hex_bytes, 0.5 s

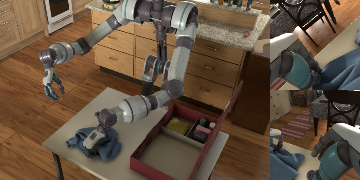R -447 1109 1418, 49 85 -21, -39 1 -92, 36, tips 21 30 153, 30 86 154, 6 87 154. L -232 1322 1136, 1 100 0, 71 -1 70, 0, tips 22 -46 153, 31 -63 155, 6 -61 154. Base. Camera 1360, 1 60 80, 100 -1 0

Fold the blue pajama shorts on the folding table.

800800800800800800B1E80080080080080080080080080084D90A4B78677FC7D3FFA800800800800800800800800800800800800
